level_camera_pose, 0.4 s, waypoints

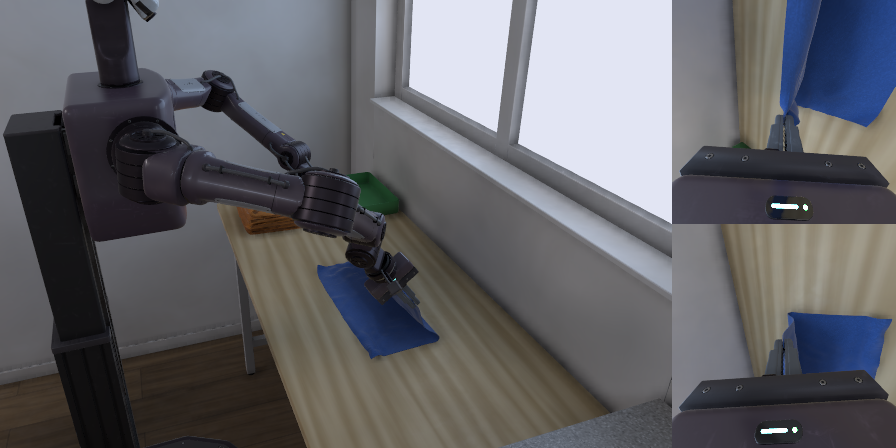R 168 771 1118, 56 80 21, -75 60 -29, 2. L 27 769 1484, 56 80 22, -75 60 -29, 2. Base. Camera 892, -1 45 89, 100 1 0
R542693530556580521425560471002 L507692621556580522425560471002 B500500500

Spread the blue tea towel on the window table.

R532702525557579522426561471001 L497702617556580522426561471001
